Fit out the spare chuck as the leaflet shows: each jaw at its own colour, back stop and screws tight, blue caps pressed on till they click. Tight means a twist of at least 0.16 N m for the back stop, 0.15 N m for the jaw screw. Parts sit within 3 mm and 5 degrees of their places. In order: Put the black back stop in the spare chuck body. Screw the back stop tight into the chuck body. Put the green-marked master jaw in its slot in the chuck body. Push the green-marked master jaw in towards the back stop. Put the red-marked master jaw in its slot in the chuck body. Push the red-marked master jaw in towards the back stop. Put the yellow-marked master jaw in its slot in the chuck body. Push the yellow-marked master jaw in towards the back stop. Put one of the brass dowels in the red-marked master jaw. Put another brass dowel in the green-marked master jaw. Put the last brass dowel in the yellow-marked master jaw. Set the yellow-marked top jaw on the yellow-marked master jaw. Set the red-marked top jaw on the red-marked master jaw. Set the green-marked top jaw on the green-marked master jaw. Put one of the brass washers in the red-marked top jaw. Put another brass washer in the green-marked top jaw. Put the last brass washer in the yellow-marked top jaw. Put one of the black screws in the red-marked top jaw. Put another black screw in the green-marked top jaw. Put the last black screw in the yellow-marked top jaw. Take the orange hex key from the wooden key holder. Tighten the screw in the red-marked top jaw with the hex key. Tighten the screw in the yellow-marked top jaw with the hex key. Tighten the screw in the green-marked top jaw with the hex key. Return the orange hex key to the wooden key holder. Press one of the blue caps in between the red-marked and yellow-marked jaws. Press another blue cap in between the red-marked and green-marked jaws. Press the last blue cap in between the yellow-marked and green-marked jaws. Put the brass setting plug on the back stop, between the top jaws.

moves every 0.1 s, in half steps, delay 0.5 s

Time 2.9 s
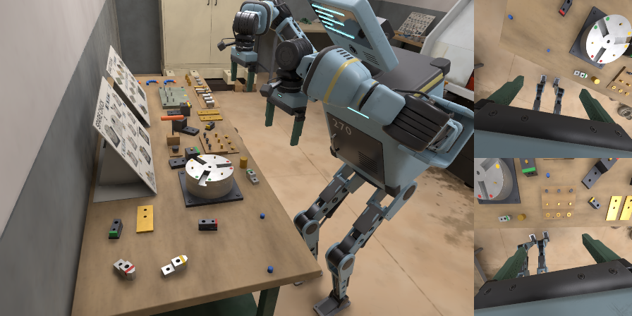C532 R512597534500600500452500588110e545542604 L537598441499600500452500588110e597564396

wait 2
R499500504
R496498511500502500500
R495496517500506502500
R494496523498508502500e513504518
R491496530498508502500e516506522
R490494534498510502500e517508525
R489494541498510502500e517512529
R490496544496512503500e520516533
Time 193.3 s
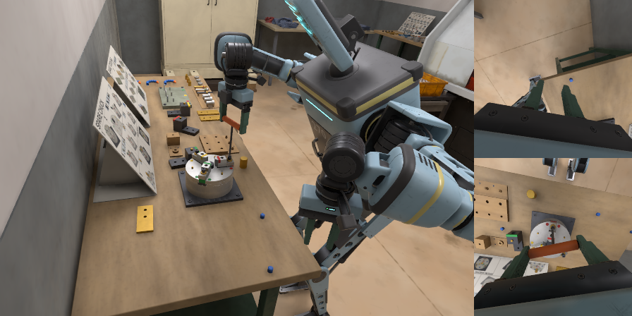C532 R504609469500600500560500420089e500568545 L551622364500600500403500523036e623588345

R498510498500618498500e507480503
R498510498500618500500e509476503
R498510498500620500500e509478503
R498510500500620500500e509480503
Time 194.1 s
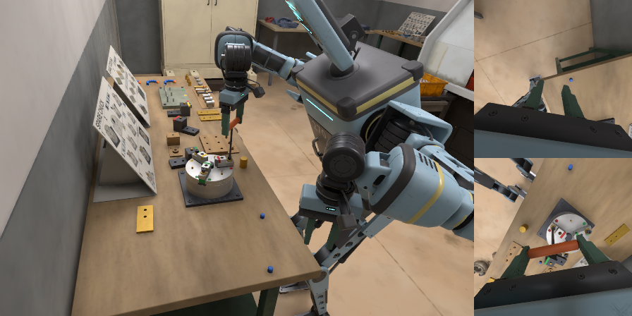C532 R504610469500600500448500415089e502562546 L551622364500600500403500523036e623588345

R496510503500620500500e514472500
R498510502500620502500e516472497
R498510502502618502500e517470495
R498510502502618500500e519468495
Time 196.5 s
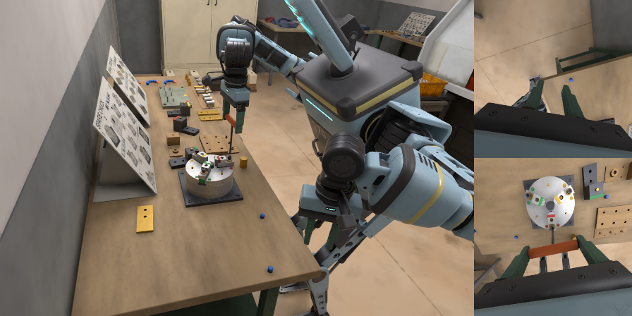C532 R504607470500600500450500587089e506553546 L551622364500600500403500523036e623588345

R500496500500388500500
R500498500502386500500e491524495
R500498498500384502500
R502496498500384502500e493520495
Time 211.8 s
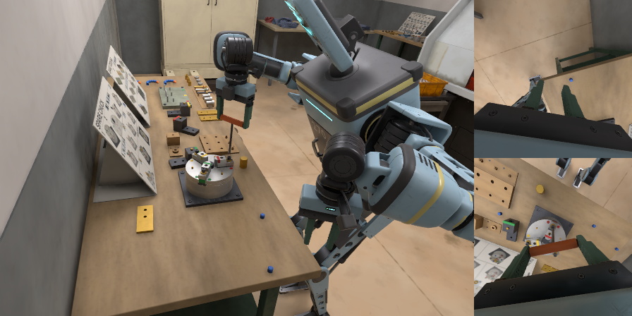C532 R504605470500600500588500452089e498573543 L551622364500600500403500523036e623588345

hold
hold
hold
hold
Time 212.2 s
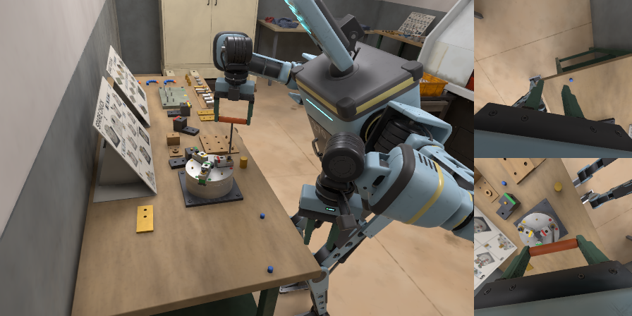C532 R504605470500600500600500491089e498574543 L551622364500600500403500523036e623588345

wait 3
R500510502
R501520504500498500500e500498510
R501524504e500494514
R501520504500498500500e501492508
R500516502
R500514502500508500500
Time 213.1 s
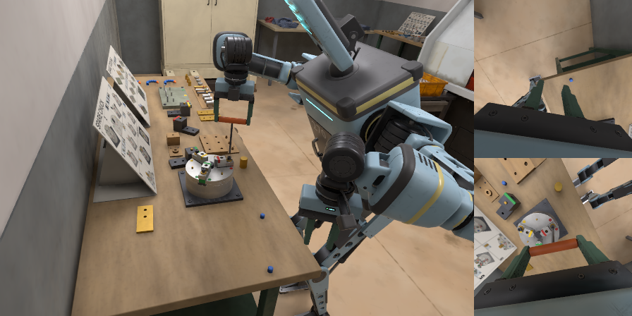C532 R504605470500600500600500492089e498574543 L551622364500600500403500523036e623588345

R502510500500550500500
R504508499502594500500e502490500
R504508497502614498500e504484497
R504508497500618498500e504482501
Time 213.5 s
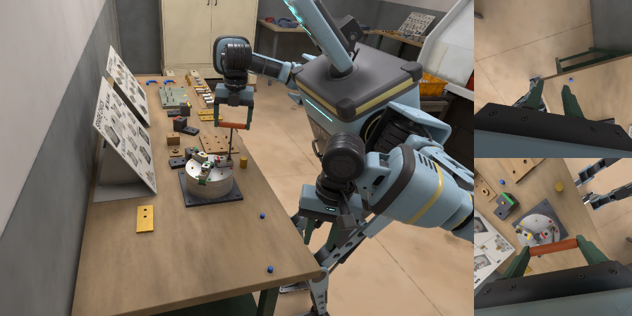C532 R504610471500600500600500493089e498574545 L551622364500600500403500523036e623588345

R503508495500620498500e504484501
R501508496500622500500e506480499
R501508496500622498500e506480499
R499508496500620498500e506480501
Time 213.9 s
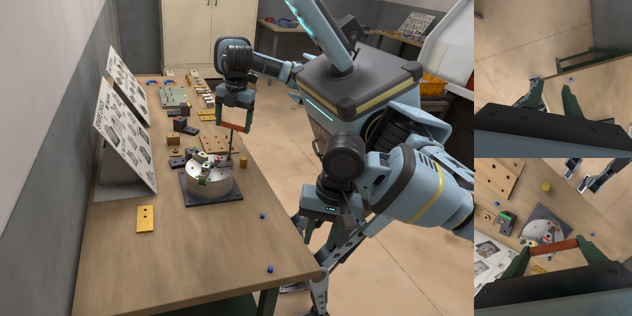C532 R504611470500600500586500449089e498573545 L551622364500600500403500523036e623588345

R499508496500620498500e508478497
R497508496500620500500e508480497
R497508496502620500500e508480497
R495508497500620498500
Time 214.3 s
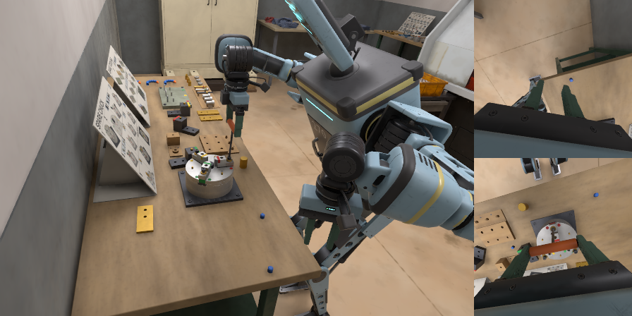C532 R505611470500600500526500403089e500568545 L551622364500600500403500523036e623588345

R496508499500616498500
R494508501500612498500
R496508501500614500500
R496508503500618500500e510478500
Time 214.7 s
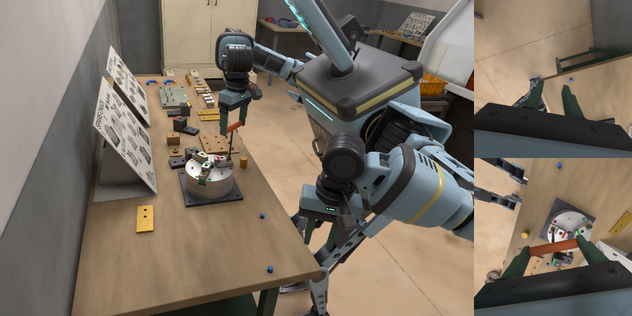C532 R505611469500600499433499426089e501563545 L551622364500600500403500523036e623588345

R496508503500620498500e513474502
R495508505500620498500e513474502
R497508505502620498500e514472500
R499510506502620500500e514474500
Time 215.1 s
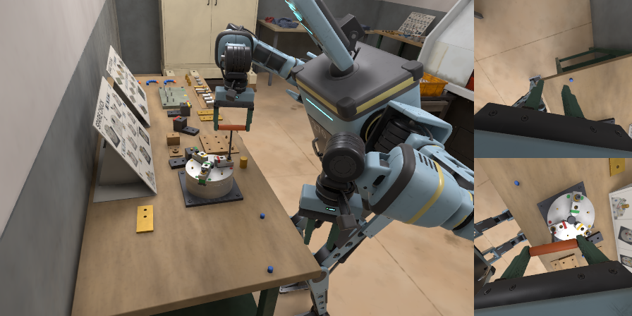C532 R504611468500600499400500501089e503560545 L551622364500600500403500523036e623588345

R499510506502620500500e516472499
R499508506500620500500e518470499
R501508506500620500500e520468497
R501508506502618500500e523466494
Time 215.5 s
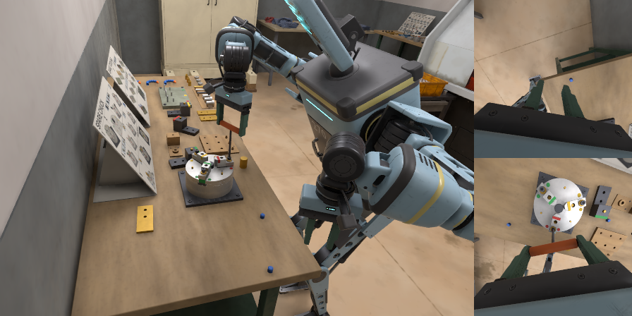C532 R503611469500600499437501578089e505554546 L551622364500600500403500523036e623588345

R501506504502578500500e519474493
R500502502502526500500e513484494
R498494502502492500500
R498486502502476500500
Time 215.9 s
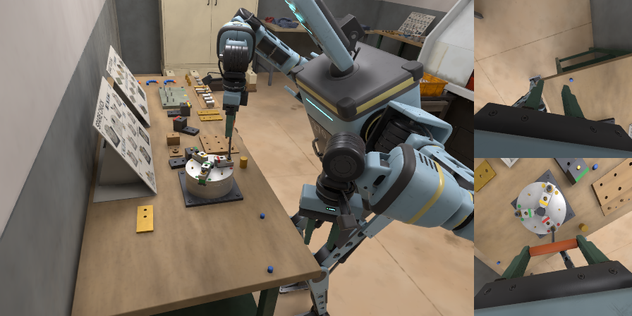C532 R503611470500600499521501598089e509548546 L551622364500600500403500523036e623588345

R500484500502444500500
R499490496502408500500e486520500
R499496494500390500500e482526501
R499498494500386500500
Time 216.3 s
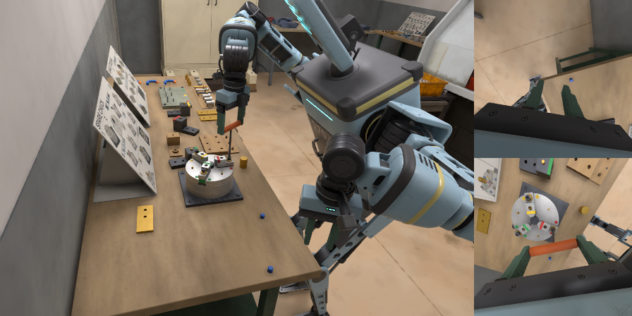C532 R503611470500600499561501579089e513542545 L551622364500600500403500523036e623588345

R499498496500384500500e480532500
R501498496500384500500
R503496495500386500500e485526497
R504498497502386500500
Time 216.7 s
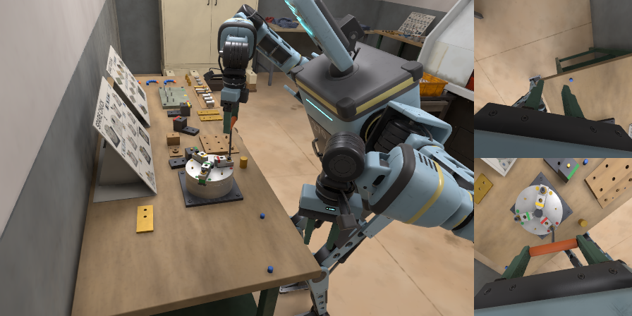C532 R503608470500600500514500599089e511545546 L551622364500600500403500523036e623588345

R504498497502384502500e487526496
R504498497500384500500
R504496499500386500500e489524496
R504498501500386500500
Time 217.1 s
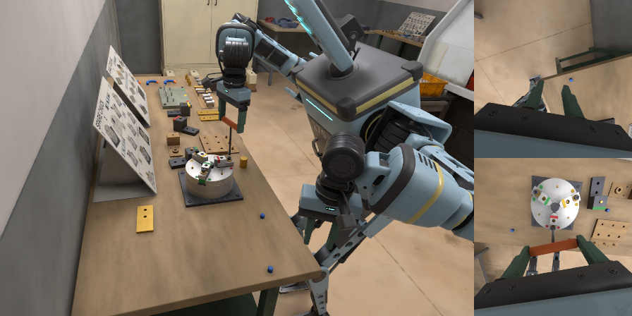C532 R503608469500600500442501582089e507551546 L551622364500600500403500523036e623588345

R506498501500384500500e491520497
R504498501502384500500
R502496502502384502500e493518497
R502498502500386500500
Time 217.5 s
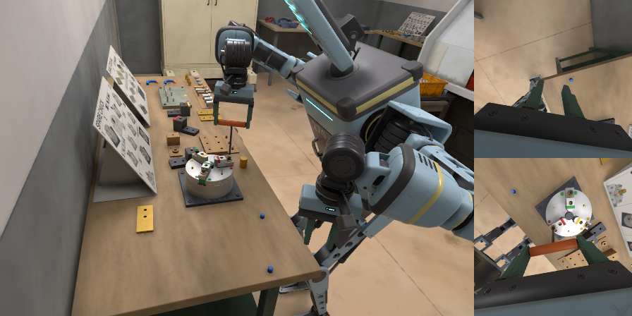C532 R504607468500600500400500499089e504557545 L551622364500600500403500523036e623588345

R503496504500386500500e494518501
R501498506500384500500
R501498504500384500500
R501498504500384500500e494520499
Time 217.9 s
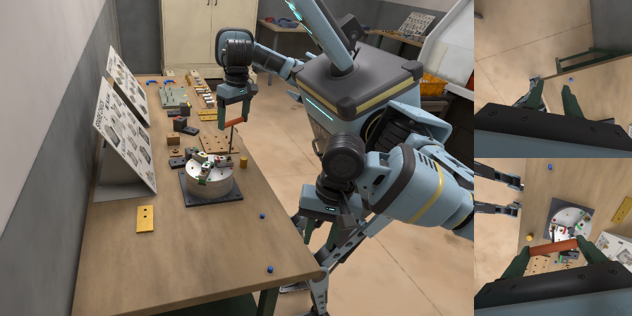C532 R505607469500600500436500423089e502562545 L551622364500600500403500523036e623588345

R499496504500384502500
R497496505500384502500
R496498503502384500500e495520497
R496498501502388500500
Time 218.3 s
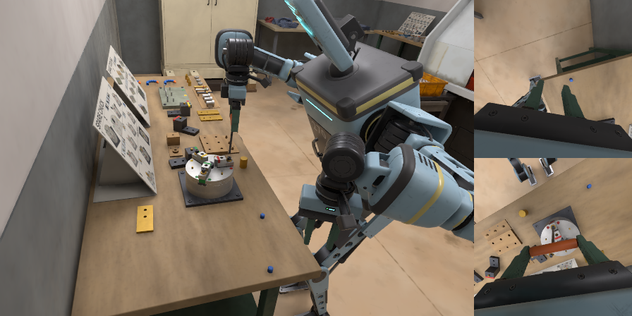C532 R505606470500600500516500401089e500567545 L551622364500600500403500523036e623588345

R498498500500424500500
R500500500500468500500
R500500500
hold
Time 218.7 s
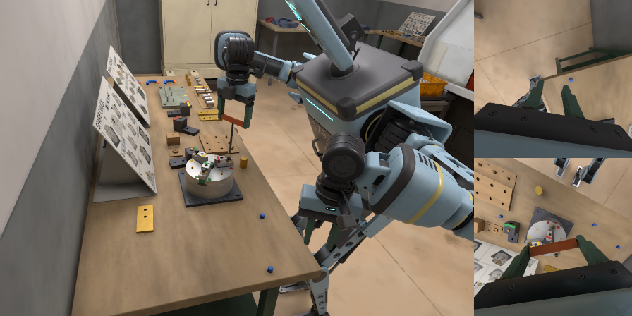C532 R505605471500600500586500449089e499572544 L551622364500600500403500523036e623588345

hold
hold
hold
hold
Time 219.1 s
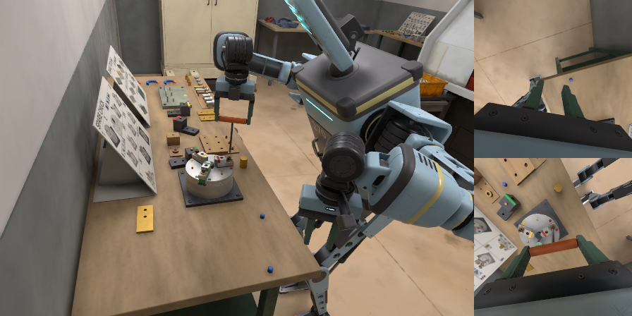C532 R504605471500600500600500491089e498574543 L551622364500600500403500523036e623588345

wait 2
R500508500500498500500
R500518502e499502506
R498524502500498500500
R498520502500498500500
R500518500500498500500
R500514500500506500500
R502510500500546500500
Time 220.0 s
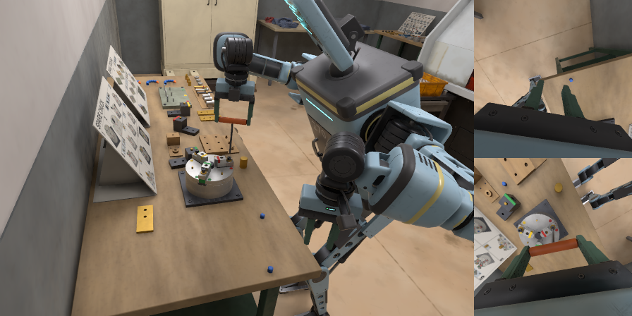C532 R504606471500600500600500492089e498575543 L551622364500600500403500523036e623588345

R504504499500590500500e505476505
R506504497500610500500e510456508
R506504497500614498500
R503504495500616498500e506476501
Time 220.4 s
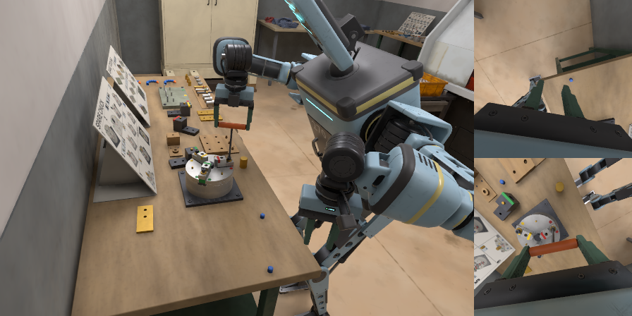C532 R504610471500600500600500493089e498576544 L551622364500600500403500523036e623588345

R503504495500616498500
R501504494500614498500e508476497
R501504494500614498500
R499504494500614500500e508478497
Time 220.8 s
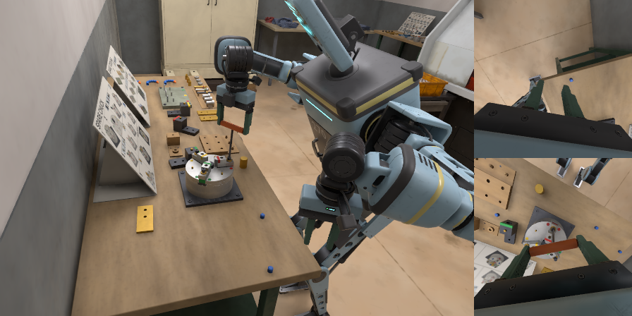C532 R505611470500600500575500434089e499572546 L551622364500600500403500523036e623588345

R499504494500614500500
R497504496500612498500e510474498
R495504497500608498500e506486499
R496504499500608500500
